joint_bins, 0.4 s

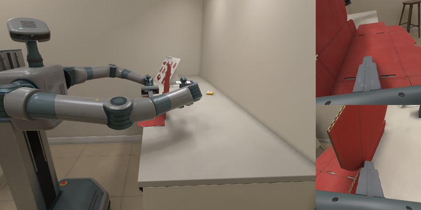R joints 84 13 -78 48 -41 82 -64, 699 70 922, -35 81 -48, 93 26 -26, 0. L joints 82 66 -95 93 -19 55 -92, 602 254 878, 9 -94 -33, -100 -9 -1, 0. Torso joints 549. Base. Camera 623 -914 1274, 2 94 -34, 100 -2 -2

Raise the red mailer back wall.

145 134 107 185 97 88 173 1 128 128 128 128 128 128 128 0 128 128 128 128
